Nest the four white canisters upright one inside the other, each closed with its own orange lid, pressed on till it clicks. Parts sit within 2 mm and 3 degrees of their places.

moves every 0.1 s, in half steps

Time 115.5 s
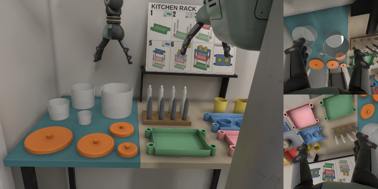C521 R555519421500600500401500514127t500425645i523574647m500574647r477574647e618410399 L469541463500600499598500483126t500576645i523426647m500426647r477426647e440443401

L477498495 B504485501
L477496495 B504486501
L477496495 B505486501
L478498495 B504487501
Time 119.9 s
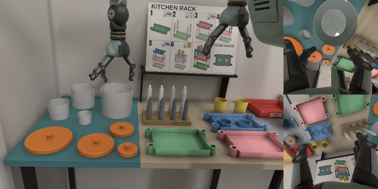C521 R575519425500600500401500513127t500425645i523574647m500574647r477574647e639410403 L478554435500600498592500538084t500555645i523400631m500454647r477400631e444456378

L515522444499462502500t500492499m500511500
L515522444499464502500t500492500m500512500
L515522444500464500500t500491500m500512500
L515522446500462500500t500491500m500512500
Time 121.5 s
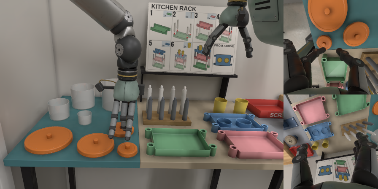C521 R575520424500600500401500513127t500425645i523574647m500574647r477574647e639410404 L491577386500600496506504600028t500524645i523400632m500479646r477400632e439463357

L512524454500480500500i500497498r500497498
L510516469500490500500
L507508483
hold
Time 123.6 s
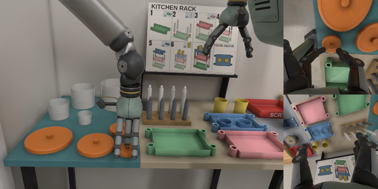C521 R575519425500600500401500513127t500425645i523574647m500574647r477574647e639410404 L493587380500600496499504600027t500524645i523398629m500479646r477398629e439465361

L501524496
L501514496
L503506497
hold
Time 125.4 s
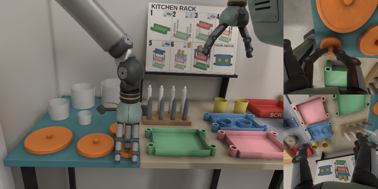C521 R575519424500600500401500513127t500425645i523574647m500574647r477574647e639410404 L493590379500600496498504600011t500514645i523401632m500486646r477401632e440466364

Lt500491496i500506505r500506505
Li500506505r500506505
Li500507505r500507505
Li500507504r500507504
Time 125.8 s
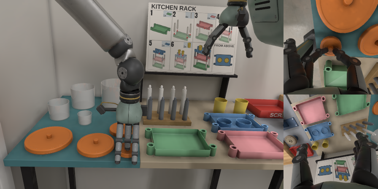C521 R575519424500600500401500513127t500425645i523574647m500574647r477574647e639410404 L493590379500600496498504600010t500514644i523408638m500486646r477408638e440467364

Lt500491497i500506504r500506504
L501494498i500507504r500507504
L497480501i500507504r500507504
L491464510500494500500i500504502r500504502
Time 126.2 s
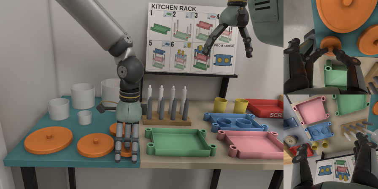C521 R575519425500600500401500513127t500425645i523574647m500574647r477574647e639410404 L493589380500600496499504600010t500514645i523416643m500486646r477416643e440466363

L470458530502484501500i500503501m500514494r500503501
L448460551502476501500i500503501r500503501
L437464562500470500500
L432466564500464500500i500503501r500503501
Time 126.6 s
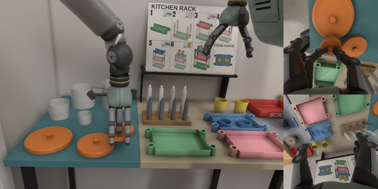C521 R575519424500600500401500513127t500425645i523574647m500574647r477574647e639410404 L483581389501600497482504598010t500514645i523420644m500486646r477420644e438462354

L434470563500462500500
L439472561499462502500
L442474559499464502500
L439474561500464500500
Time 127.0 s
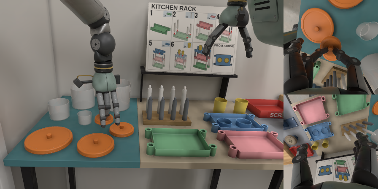C521 R575519424500600500401500513127t500425645i523574647m500574647r477574647e639410404 L469575403502600496455504589010t500514645i523422645m500486646r477422645e438461353

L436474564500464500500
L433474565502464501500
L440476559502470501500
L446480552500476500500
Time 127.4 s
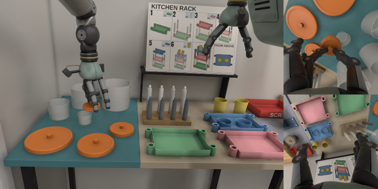C521 R575519424500600500401500513127t500425645i523574647m500574647r477574647e639410404 L454570417503600497434504575010t500514645i523422645m500486646r477422645e439461357

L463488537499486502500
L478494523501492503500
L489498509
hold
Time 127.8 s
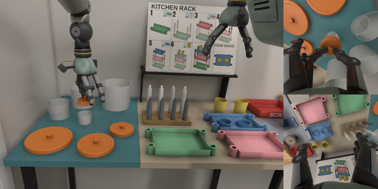C521 R575520425500600500401500513127t500425645i523574647m500574647r477574647e639410404 L448569424503600498428504570010t500514645i523422645m500486646r477422645e439462361

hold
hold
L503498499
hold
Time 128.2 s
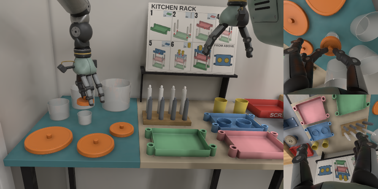C521 R575519424500600500401500513127t500425645i523574647m500574647r477574647e639410404 L448569423502600498429503570010t500514645i523422645m500486646r477422645e439462361

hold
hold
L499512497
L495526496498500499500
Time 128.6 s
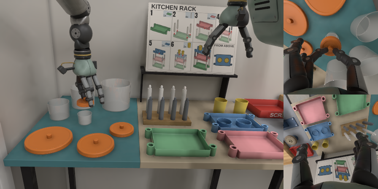C521 R575519424500600500401500513127t500425645i523574647m500574647r477574647e639410404 L448571423502600497429504570010t500514645i523422645m500486646r477422645e439462361

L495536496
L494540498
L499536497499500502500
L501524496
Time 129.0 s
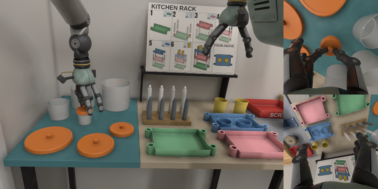C521 R575520425500600500401500513127t500425645i523574647m500574647r477574647e639410404 L447580423502600496429504570010t500514645i523422645m500486646r477422645e440463366

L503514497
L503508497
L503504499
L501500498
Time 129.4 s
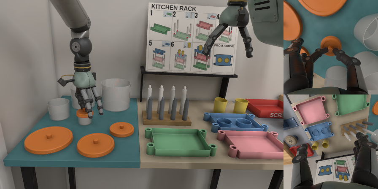C521 R575519424500600500401500513127t500425645i523574647m500574647r477574647e639410404 L447582423502600496429504570010t500514645i523422645m500486646r477422645e441464367

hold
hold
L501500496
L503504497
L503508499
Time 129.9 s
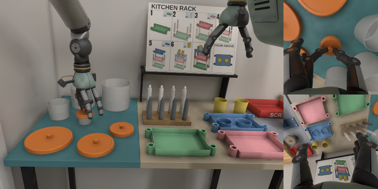C521 R575519424500600500401500513127t500425645i523574647m500574647r477574647e639410404 L447582423502600496429504570010t500514645i523422645m500486646r477422645e441464367

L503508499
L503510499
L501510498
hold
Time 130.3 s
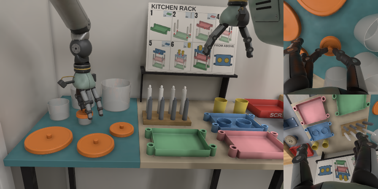C521 R575519424500600500401500513127t500425645i523574647m500574647r477574647e639410404 L447583423502600497428504570010t500513644i523422645m500486646r477422645e441464368

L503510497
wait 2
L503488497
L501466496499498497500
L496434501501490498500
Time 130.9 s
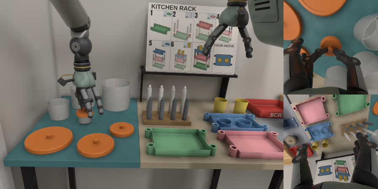C521 R575520425500600500401500513127t500425645i523574647m500574647r477574647e639410404 L447580423502600496428504569010t500514645i523422645m500486646r477422645e440464366

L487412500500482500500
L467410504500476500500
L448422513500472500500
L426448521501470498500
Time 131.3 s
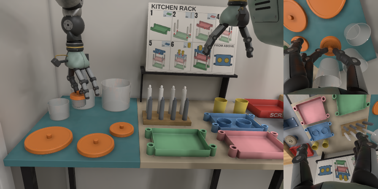C521 R575519424500600501401500513127t500425645i523574647m500574647r477574647e639410403 L440563425503600497418504557010t500514645i523422645m500486646r477422645e439461360

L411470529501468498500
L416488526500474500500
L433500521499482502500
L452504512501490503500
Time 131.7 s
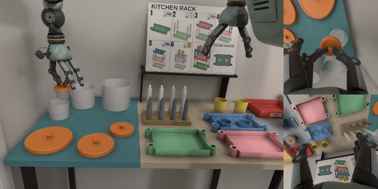C521 R575520425500600500401500513127t500425645i523574647m500574647r477574647e639410404 L422559431504600498408505540010t500514645i523422645m500486646r477422645e440461367

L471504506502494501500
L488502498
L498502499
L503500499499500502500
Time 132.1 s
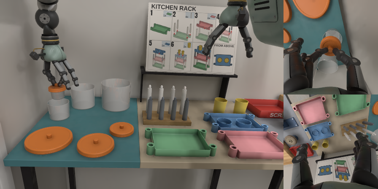C521 R575519424500600500401500513127t500425645i523574647m500574647r477574647e639410403 L418561432504600499407505537010t500514645i523422645m500486646r477422645e441462370

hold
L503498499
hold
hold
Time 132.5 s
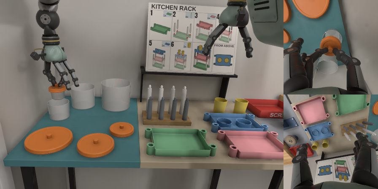C521 R575519424500600500401500513127t500425645i523574647m500574647r477574647e639410404 L418561432504600498407504537010t500514645i523422645m500486646r477422645e441462370

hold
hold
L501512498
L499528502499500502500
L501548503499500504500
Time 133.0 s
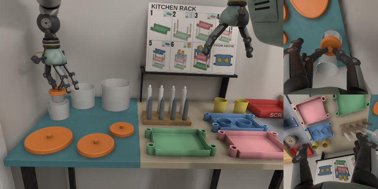C521 R575519424500600500401500513127t500425645i523574647m500574647r477574647e639410403 L417565433503600498407504537010t500514645i523422645m500486646r477422645e442463372

L502560501e508512534
L503558499
L500544500
L502532494
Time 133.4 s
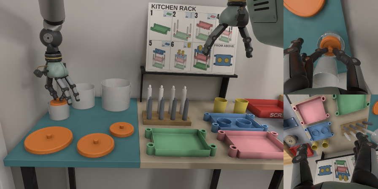C521 R575519425500600500401500513127t500425645i523574647m500574647r477574647e639410403 L417577433502600497407503537010t500514645i523422645m500486646r477422645e444466377

L503520497
L503508497
L501502496
hold
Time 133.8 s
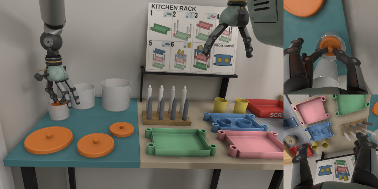C521 R575519424500600500401500513127t500425645i523574647m500574647r477574647e639410403 L417580433502600498407503537010t500514645i523422645m500486646r477422645e444467378

L503498499
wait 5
L503496497
hold
L501496496
L501496496
hold
hold
L503500499499500502500
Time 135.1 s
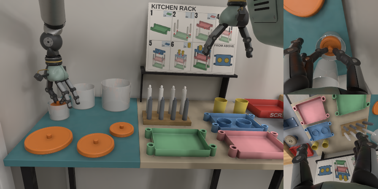C521 R575519424500600500401500513127t500425645i523574647m500574647r477574647e639410403 L417580433502600498407503537010t500514645i523422645m500486646r477422645e444467378

L503502499
L501504496499500502500
L501504496
L503502497
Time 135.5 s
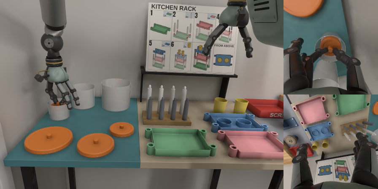C521 R575519424500600500401500513127t500425645i523574647m500574647r477574647e639410403 L417581433501600497407502537010t500514645i523422645m500486646r477422645e444467378

L503500497
hold
hold
L503498497
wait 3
Lt500495498m500507498
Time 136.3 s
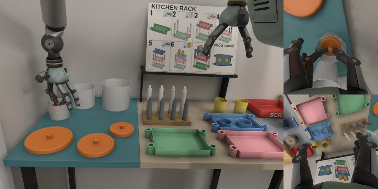C521 R575519424500600500401500513127t500425645i523574647m500574647r477574647e639410403 L417582433501600497407502537010t500514645i523422645m500486646r477422645e444468379

Lt500499500m500501500
Lt500501500m500499500
Lt500501500
Lt500501500m500500499
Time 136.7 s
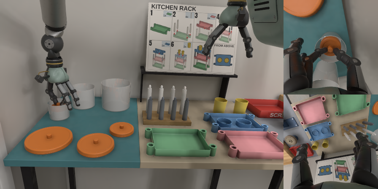C521 R575519424500600500401500513127t500425645i523574647m500574647r477574647e639410403 L417581433501600497407502537014t500515645i523422645m500484646r477422645e444468378

Lt500501500m500499500
Lt500504500m500497500
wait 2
Lt500501500m500501500
Lm500501500
L501496498
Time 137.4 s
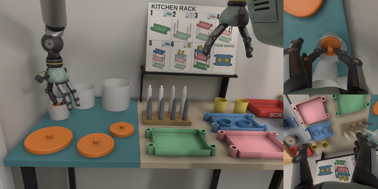C521 R575519424500600500401500513127t500425645i523574647m500574647r477574647e639410403 L417581433501600497407502537019t500519645i523422645m500482646r477422645e444468379

hold
Lt500501500i500492496r500492496
L503496497i500486493m500499500r500486493
Lt500502500i500486492r500486492
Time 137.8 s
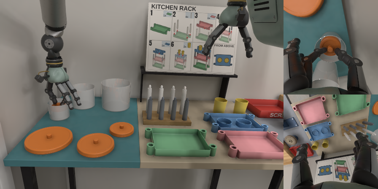C521 R575519424500600500401500513127t500425645i523574647m500574647r477574647e639410403 L417581433501600497407502537020t500519645i523413640m500482646r477413640e444467379

Li500487491r500487491
L503486497i500488491r500488491
L501466496
L510452495500504500500i500494495r500494495
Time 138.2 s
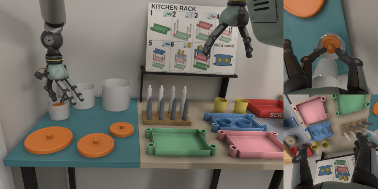C521 R575519425500600500401500513127t500425645i523574647m500574647r477574647e639410403 L417577433501600497407502538022t500521645i523400631m500482646r477400631e444466377

L529450488500508500500
L555462479500516500500
L580482471500524500500r500499499
L594498467498530499500
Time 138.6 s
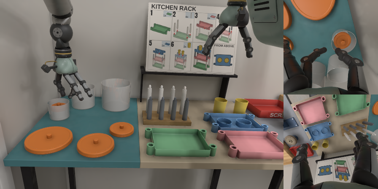C521 R575519424500600500401500513127t500425645i523574647m500574647r477574647e639410403 L431571428501600497414502551022t500521645i523398629m500482646r477398629e441463368

L603508467499534497500
L598512468501534498500
L597516465501536498500
L597516465501538498500
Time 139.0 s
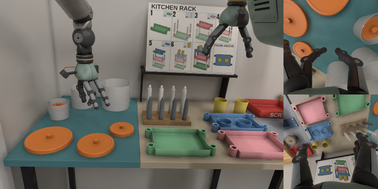C521 R575519424500600500401500513127t500425645i523574647m500574647r477574647e639410403 L452574422501600497430503571022t500521645i523398629m500482646r477398629e439462363

L594516467499536497500
L597520465499536497500
L598522468501534498500
L592522468501530498500
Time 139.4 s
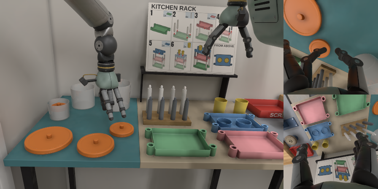C521 R575519424500600500401500513127t500425645i523574647m500574647r477574647e639410403 L472579415501600496451504587022t500521645i523398629m500482646r477398629e440464365

L582520471501524498500
L563516478501516498500
L542512486500508500500
L522508490500504500500
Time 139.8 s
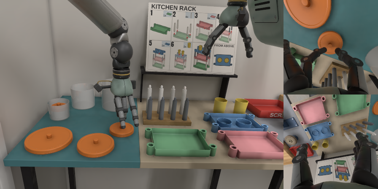C521 R575519424500600500401500513127t500425645i523574647m500574647r477574647e639410403 L484583411501600496461504592022t500521645i523398629m500482646r477398629e442466371

L510504495e501496511
hold
hold
hold
hold
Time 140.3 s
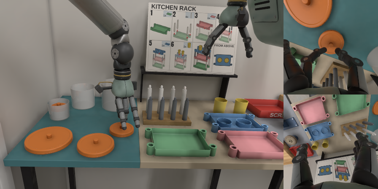C521 R575519424500600500401500513127t500425645i523574647m500574647r477574647e639410404 L485583411501600496461504592022t500521645i523398629m500482646r477398629e442466372

L503510497t500502500m500498501
L503524497m500497501
L503528497t500502500m500497500
L503524499
